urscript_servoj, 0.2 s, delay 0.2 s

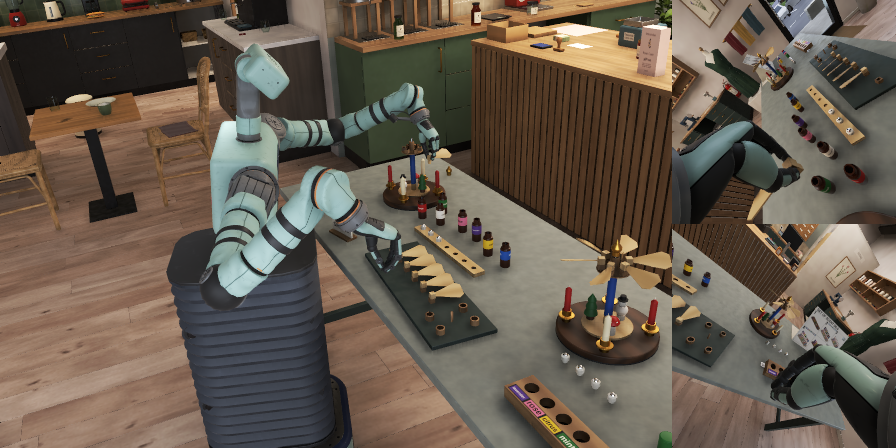R joints -20 75 67 110 125 -115 45, 320 -545 311, 0 1 -100, 100 -8 0, 0, tips 12 36 104, 18 44 105, 3 41 105. L joints 58 53 -19 82 117 -102 0, 579 259 204, 0 -1 -100, -52 86 -1, 1, tips 13 -30 104, 13 -51 105, 6 -38 53. Torso joints 228. Base. Camera 207 -1564 928, 3 89 -45, 99 -8 -10
servoj([-0.3480, 1.3059, 1.1730, 1.9223, 2.1816, -2.0118, 0.7877]) # right
rq_move(255) # right
set_thumb([0.012, 0.036, 0.104]) # right
set_index([0.018, 0.044, 0.105]) # right
set_middle([0.003, 0.041, 0.105]) # right
servoj([1.0181, 0.9323, -0.3326, 1.4295, 2.0379, -1.7817, 0.0072]) # left
rq_move(251) # left
set_thumb([0.013, -0.030, 0.104]) # left
set_index([0.013, -0.051, 0.105]) # left
set_middle([0.006, -0.038, 0.053]) # left
set_torso([0.228])
set_base([0.000, 0.000, 0.0000])

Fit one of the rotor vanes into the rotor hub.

servoj([-0.3493, 1.3073, 1.1763, 1.9223, 2.1840, -2.0135, 0.7893]) # right
set_thumb([0.013, 0.040, 0.103]) # right
set_index([0.018, 0.042, 0.104]) # right
set_middle([0.003, 0.040, 0.104]) # right
servoj([1.0562, 1.0238, -0.2622, 1.2215, 2.1123, -1.8759, -0.0869]) # left
rq_move(255) # left
set_thumb([0.014, -0.043, 0.100]) # left
set_index([0.015, -0.040, 0.101]) # left
set_base([0.000, 0.000, 0.0002])
